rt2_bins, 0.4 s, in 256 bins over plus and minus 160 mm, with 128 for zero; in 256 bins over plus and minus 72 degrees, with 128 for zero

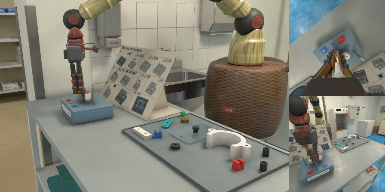R 637 -485 118, 0 0 -100, -79 -61 0, 10. Camera 1337 393 401, -76 -58 -28, -61 79 0

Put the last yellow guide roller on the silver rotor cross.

0 128 128 124 128 128 128 254
